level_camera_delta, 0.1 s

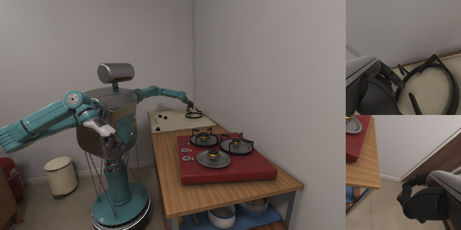R -252 296 540, 0 100 0, 88 0 -48, 0, tips 32 78 95, 29 110 121, 5 40 64. L 162 441 1605, 11 98 15, -56 19 -81, 39, tips 15 -10 124, 15 -84 125, 6 -43 74. Base. Camera 529, -1 29 96, 100 5 0

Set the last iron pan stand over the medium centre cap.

R500500500t500500500i500500500m500500500 L500515500500500500499t500501500i500500500m500500500 B500500500
